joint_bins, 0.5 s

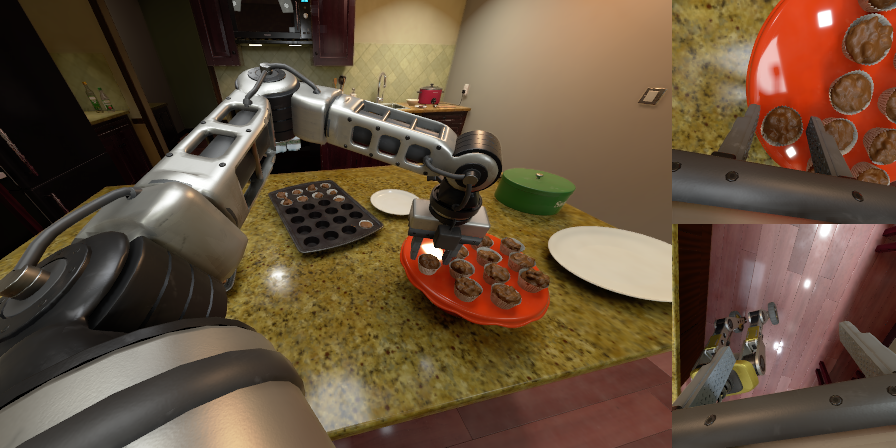R joints 10 136 15 98 140 -104 17, 300 -356 396, 0 0 -100, 0 -100 0, 110. L joints 114 42 -113 110 -88 80 100, 449 191 134, 17 12 -98, 58 -82 0, 50. Torso joints 465. Base. Head 49 35. Camera 97 67 440, 53 62 -58, 76 -65 0

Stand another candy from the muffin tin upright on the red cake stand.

128 128 128 128 128 128 128 255 133 130 131 127 133 134 124 116 128 128 128 128 128 128
